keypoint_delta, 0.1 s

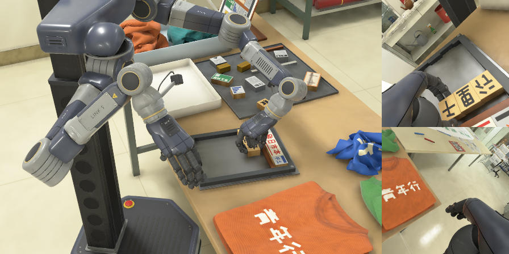R -54 797 910, 0 100 0, 72 0 -69, 96, tips 15 -12 123, 21 106 124, 4 106 125, -13 107 122, -28 104 102. L 156 1030 1266, 0 100 0, 98 0 21, 37, tips 14 -19 125, 24 -71 125, 6 -71 125, -10 -44 55, -22 -42 51. Base. Camera 1063, -2 60 80, 100 4 0

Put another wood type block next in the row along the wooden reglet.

R500500500r500500500 L500500500504500502496500500t500502500i500497500m500497500r500500500l501501501 B500500500
